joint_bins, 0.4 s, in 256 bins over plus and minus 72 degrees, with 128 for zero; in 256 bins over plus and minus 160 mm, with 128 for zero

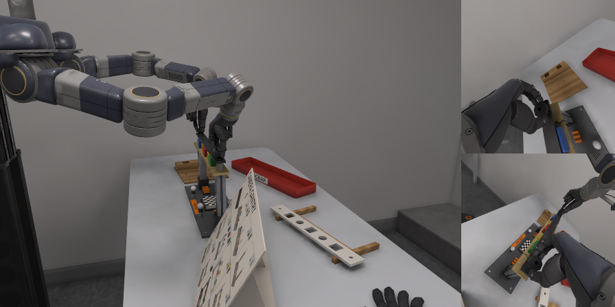R joints 27 78 -79 59 109 -80 -72, 551 -86 1023, 1 0 -100, -18 98 -1, 28, tips 15 24 124, 24 66 126, 6 66 125, -10 43 56, -22 42 51. L joints 26 90 -100 68 70 -110 139, 548 263 1024, -1 1 -100, 17 -99 -1, 29, tips 16 -25 124, 23 -68 125, 6 -68 125, -10 -43 56, -22 -42 51. Torso joints 657. Base. Camera 334 -1144 1340, 22 93 -29, 97 -24 -2

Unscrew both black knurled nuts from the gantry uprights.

141 126 123 151 115 151 170 92 129 116 131 129 136 130 128 135 130 128 128 128 128 128 128 137 135 121 149 122 145 108 96 128 138 129 128 122 129 128 121 129 128 128 128 128 128 128 128 128 128 128
